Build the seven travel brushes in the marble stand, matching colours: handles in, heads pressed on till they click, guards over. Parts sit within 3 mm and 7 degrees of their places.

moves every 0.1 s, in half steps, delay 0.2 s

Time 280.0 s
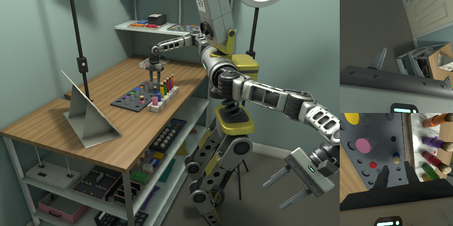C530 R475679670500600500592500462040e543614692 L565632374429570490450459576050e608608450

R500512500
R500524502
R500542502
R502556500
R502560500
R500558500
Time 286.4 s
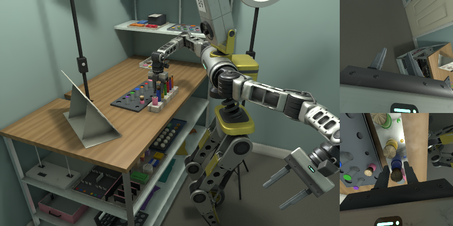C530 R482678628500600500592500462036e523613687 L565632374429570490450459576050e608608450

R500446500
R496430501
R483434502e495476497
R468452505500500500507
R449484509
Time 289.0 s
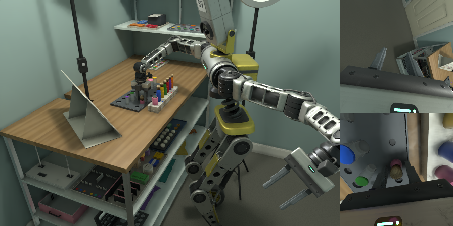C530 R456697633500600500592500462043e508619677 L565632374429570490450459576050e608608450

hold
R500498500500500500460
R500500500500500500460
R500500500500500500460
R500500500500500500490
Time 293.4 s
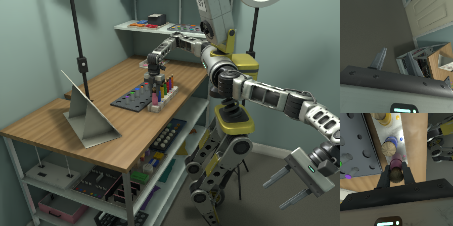C530 R477677616500600500592500462028e510612680 L565632374429570490450459576050e608608450

R500504500500500500513
hold
hold
hold
R502498500
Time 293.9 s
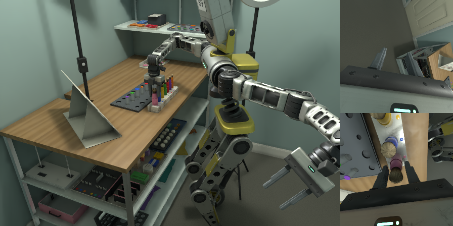C530 R477678616500600500592500462041e510613680 L565632374429570490450459576050e608608450

R502486500
R500470500
R498446502
R497428503
R492430517
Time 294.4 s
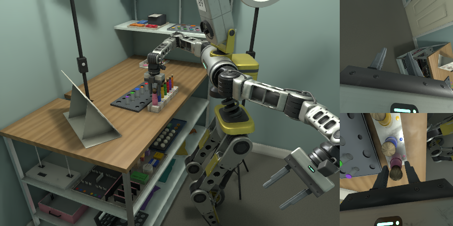C530 R477674616500600500592500462041e511611680 L565632374429570490450459576050e608608450

R484446533500500500490
R474474552
R466502568
R462524578
R462536580
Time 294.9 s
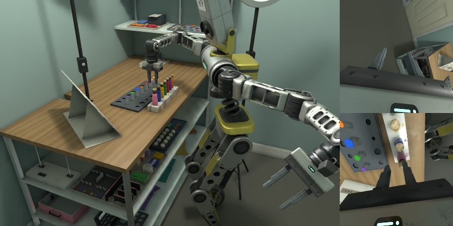C530 R473660625500600500592500462031e517609684 L565632374429570490450459576050e608608450

R461540582
R461540582
R461540582e509502504 Le500500502
R462538580
R463534574
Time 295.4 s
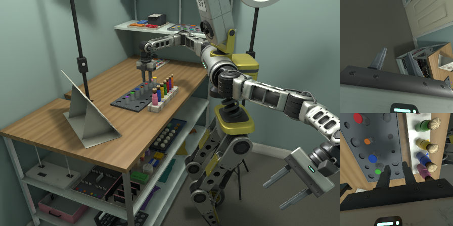C530 R462670647500600500592500462031e523611687 L565632374429570490450459576050e608608450

R469532567
R475524550
R485516531
R493506515
hold
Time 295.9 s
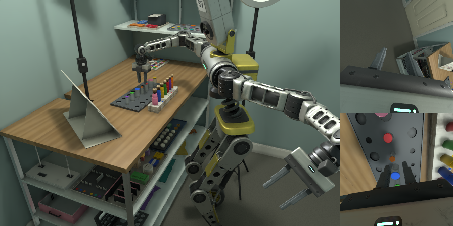C530 R453679665500600499592500462031e522613686 L565632374429570490450459576050e608608450

hold
R500500500
R500502500
R500514500
R500528500
R500544500
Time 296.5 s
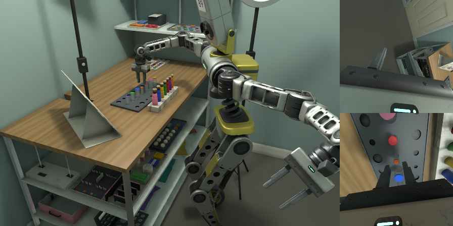C530 R453680666500600500592500462031e521613686 L565632374429570490450459576050e608608450

R500556500
R498550498
R498534498
R500518500
hold
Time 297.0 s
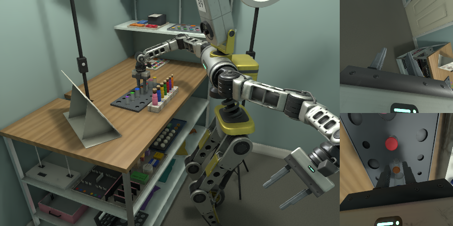C530 R453692666500600500592500462031e519616685 L565632374429570490450459576050e608608450

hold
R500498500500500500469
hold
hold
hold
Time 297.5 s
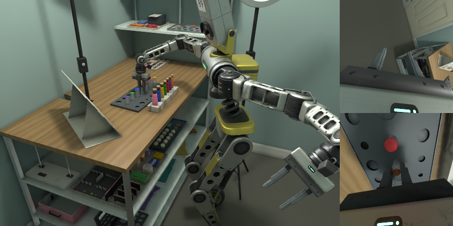C530 R453693666500600500592500462016e519617685 L565632374429570490450459576050e608608450

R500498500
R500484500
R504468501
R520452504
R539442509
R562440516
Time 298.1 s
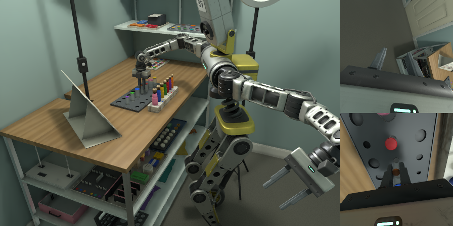C530 R455686666500600500592500462016e522615686 L565632374429570490450459576050e608608450

R580442520
R587444522
R587444522
R588444520
R588444520e586512501
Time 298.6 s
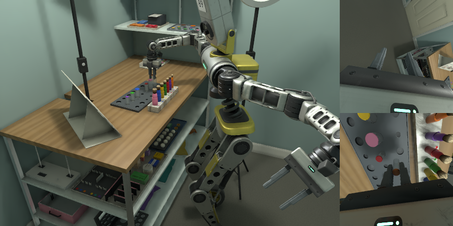C530 R475670671499600500592501462016e545613693 L565632374429570490450459576050e608608450

R587444522e583520496
R585448521e580522491
R574458519
R557474513
R535498508e530496492
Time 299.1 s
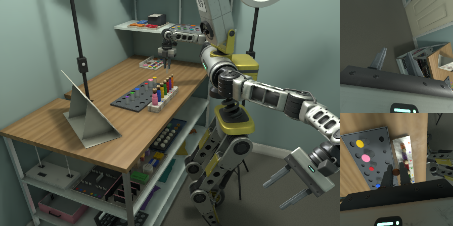C530 R498656677499600500592501462016e567618692 L565632374429570490450459576050e608607450

R516516503500500498500e519492496
R506514501e509496498
Re506496499
hold
hold
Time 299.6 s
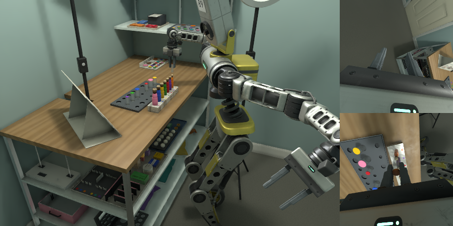C530 R503657678500600500592500462016e573617690 L565632374429570490450459576050e608608450

R498512500
R498526498
R500536498
R500542500
R500544500
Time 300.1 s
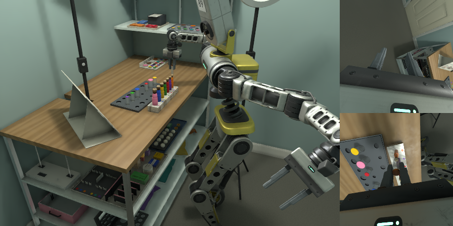C530 R503662678500600500592500462016e573616690 L565632374429570490450459576050e608608450

R500544500
R500536500
R500528500e500504500
R500516500e498504500
Re498502500
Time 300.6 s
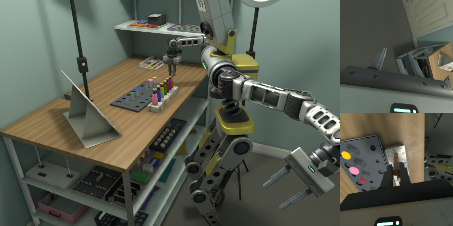C530 R503672678500600500592500462016e574616690 L566632374429570490450459576050e608608450

hold
hold
R500502500500500500512
hold
R500498500
